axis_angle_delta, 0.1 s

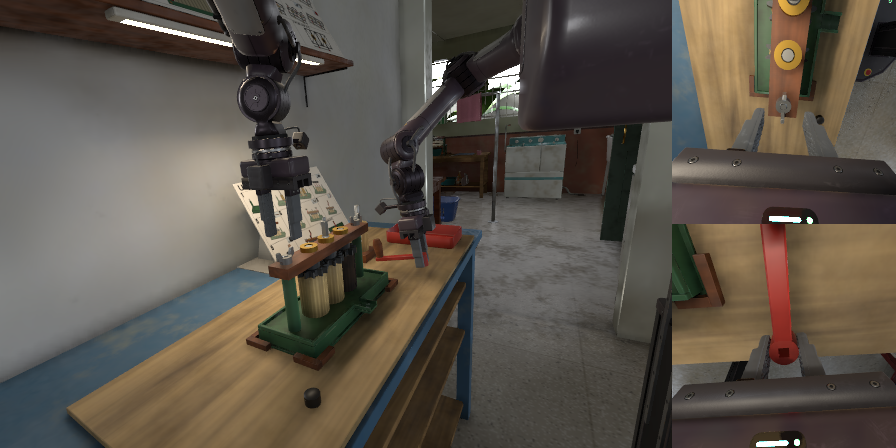R 347 -226 54, -16 0 -99, -1 -100 0, 29. L 477 134 229, -1 0 -100, -100 3 1, 45. Base. Camera 119 543 376, 51 -82 -26, -86 -50 -8

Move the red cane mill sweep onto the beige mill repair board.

right position: 0.0 0.1 -1.4; rotation: 0.06 -0.99 -0.11 0.5; gripper: 0.0
left position: 0.0 0.0 0.0; rotation: -0.96 0.19 0.22 0.1
base: 0.0 0.0 0.0
